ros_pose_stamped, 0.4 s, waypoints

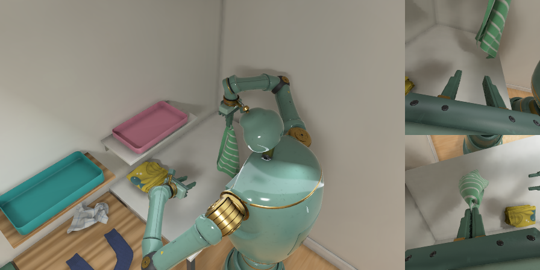R 372 -191 1175, -1 0 -100, 0 100 0, 3. L 395 62 966, 1 -91 -41, -100 -1 0, 44. Base. Camera -258 732 2106, 48 -56 -67, -75 -66 1
right_pose: {position: {x: 0.3718, y: -0.1915, z: 1.1749}, orientation: {x: -0.002, y: -1.000, z: 0.001, w: 0.004}}
right_gripper: {position: 0.0025}
left_pose: {position: {x: 0.3947, y: 0.0618, z: 0.9657}, orientation: {x: 0.597, y: -0.589, z: 0.389, w: 0.382}}
left_gripper: {position: 0.0439}
base: {forward: 0.0000, left: 0.0000, turn_left: 0.000}

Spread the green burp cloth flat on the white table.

right_pose: {position: {x: 0.3718, y: -0.1915, z: 1.1750}, orientation: {x: -0.002, y: -1.000, z: 0.001, w: 0.004}}
right_gripper: {position: 0.0000}
base: {forward: 0.0003, left: 0.0000, turn_left: 0.000}
